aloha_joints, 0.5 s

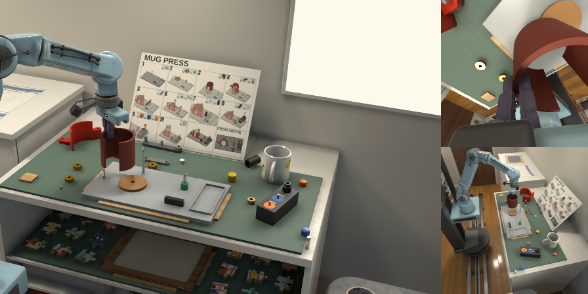R joints 5 23 -24 93 -11 78 -23, 523 -182 1022, 0 1 -100, -50 -87 -1, 6. Torso joints 442. Base. Camera -824 -861 1762, 86 22 -46, 27 -96 5
[0.081, 0.409, -0.411, 1.620, -0.200, 1.359, -0.399, 0.08, 0.442, 0.000, 0.000, 0.000]

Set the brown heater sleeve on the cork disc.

[0.177, 0.465, -0.414, 1.654, -0.133, 1.248, -0.464, 0.00, 0.442, 0.000, 0.000, 0.000]
